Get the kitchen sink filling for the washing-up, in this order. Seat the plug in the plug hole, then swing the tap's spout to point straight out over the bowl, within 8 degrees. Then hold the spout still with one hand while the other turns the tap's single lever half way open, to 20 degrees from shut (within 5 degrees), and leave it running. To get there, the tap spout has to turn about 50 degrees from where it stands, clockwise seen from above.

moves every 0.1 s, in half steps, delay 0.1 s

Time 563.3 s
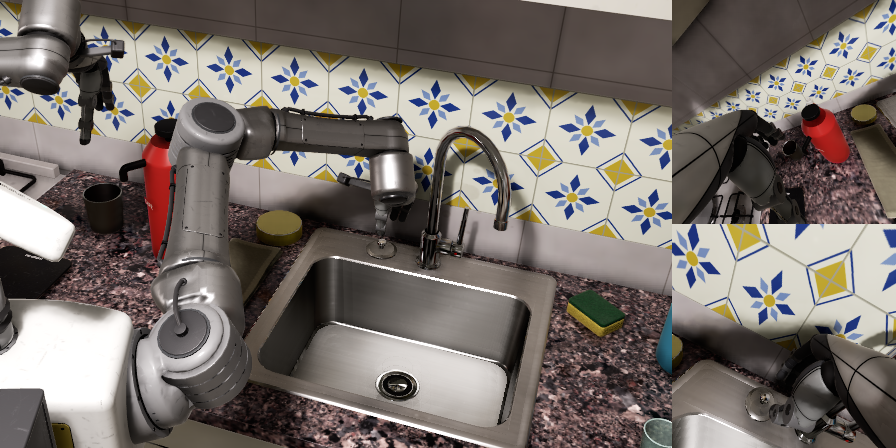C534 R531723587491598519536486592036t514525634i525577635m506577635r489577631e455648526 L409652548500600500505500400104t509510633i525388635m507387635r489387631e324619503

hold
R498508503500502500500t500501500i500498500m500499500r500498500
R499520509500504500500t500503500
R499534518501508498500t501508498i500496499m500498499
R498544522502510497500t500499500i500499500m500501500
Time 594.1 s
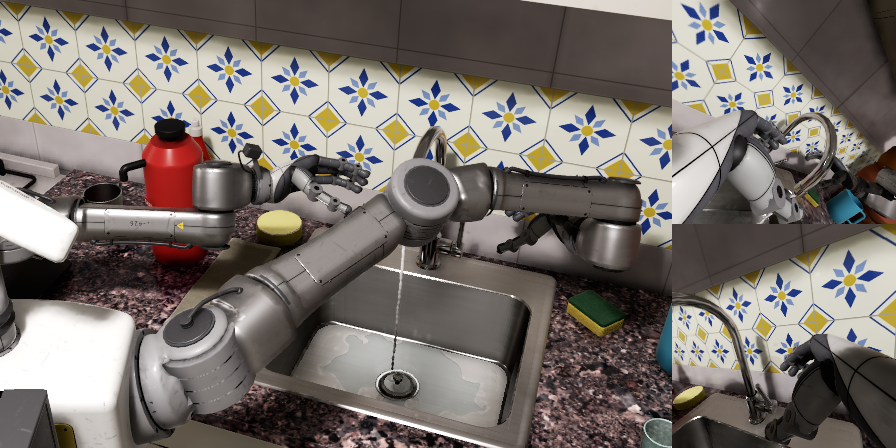C534 R583703555432563537525473593075t511505634i525596635m506597635r489597632e534657499 L513683548593523473472500404085t510499634i525398636m507398635r489398631e373686520

hold
L497498498
hold
hold
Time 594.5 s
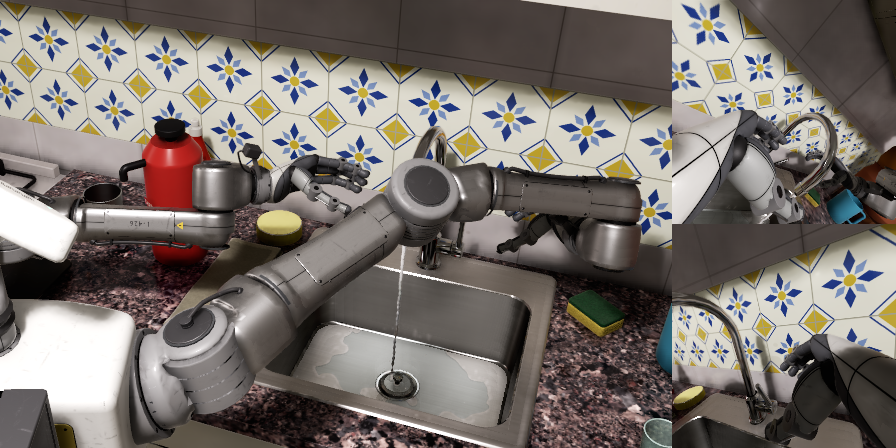C534 R583703555432563537525473593075t511505634i525596635m506597635r489597632e534657499 L513683548593523473472500404084t510499634i525398636m507398635r489398631e373686520

hold
hold
hold
hold
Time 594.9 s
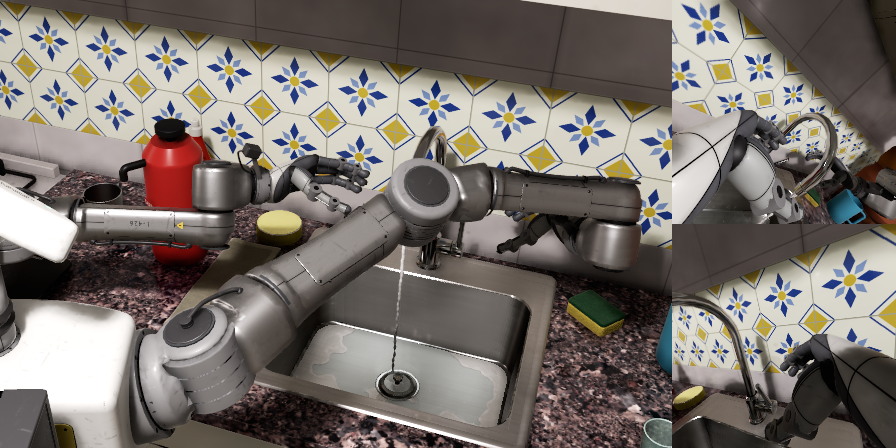C534 R583703555432563537525473593075t511505634i525596635m506597635r489597632e534657499 L513683548593523473472500404084t510499634i525398636m507398635r489398631e373686520

hold
hold
hold
hold
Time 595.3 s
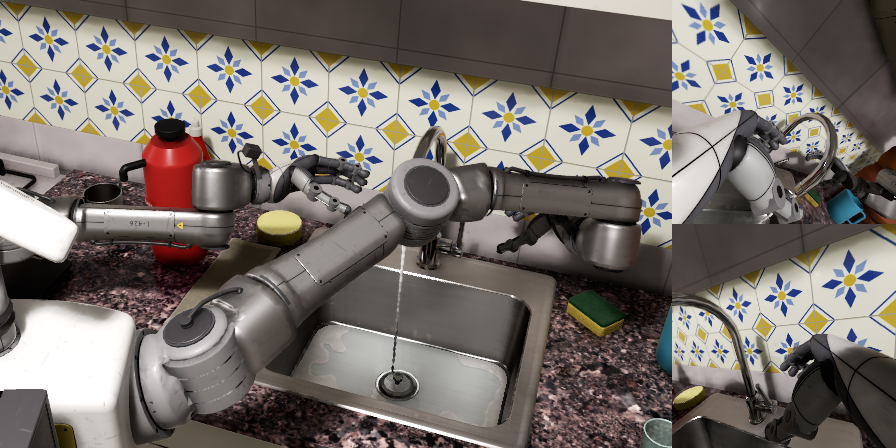C534 R583703555432563537525473593075t511505634i525596635m506597635r489597632e534657499 L513683548593523473472500404084t510499634i525398636m507398635r489398631e373686520

hold
hold
hold
hold
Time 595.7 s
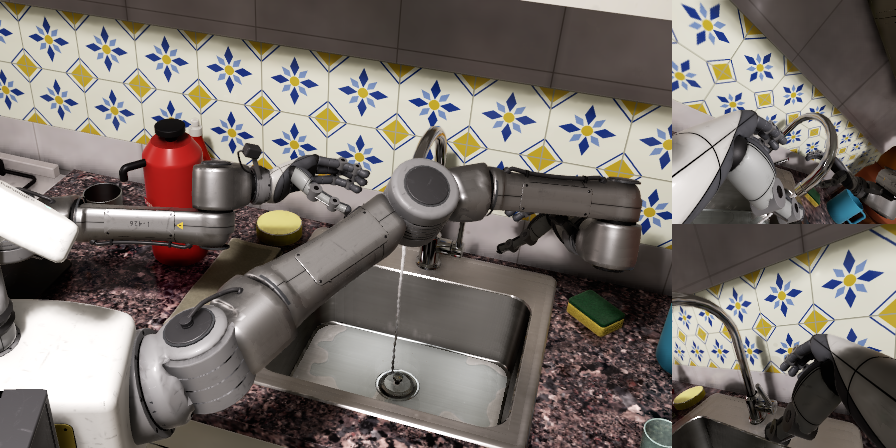C534 R583703555432563537525473593075t511505634i525596635m506597635r489597632e534657499 L513683548593523473472500404084t510499634i525398636m507398635r489398631e373686520

done
